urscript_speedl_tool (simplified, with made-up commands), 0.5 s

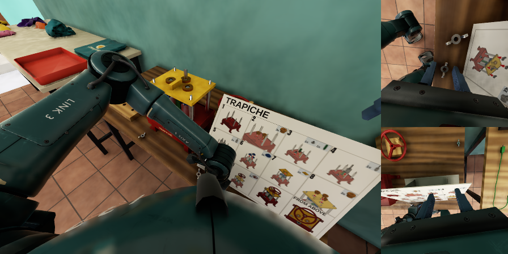R 374 181 187, 11 97 23, 90 0 -44, 50. L 75 515 172, 0 100 1, 70 -1 72, 40. Base. Head 6 48. Camera 533, 0 74 67, 100 0 0

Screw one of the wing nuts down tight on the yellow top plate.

right: speedl(in_tool([0.000, 0.000, 0.000, 0.00, 0.00, 0.00]), a=5)
right: rq_move(140)
left: speedl(in_tool([0.000, 0.000, 0.010, 0.00, 0.00, 0.00]), a=5)
left: rq_move(163)
set_base([0.000, 0.000, 0.000])
set_head([0.00, 0.00])
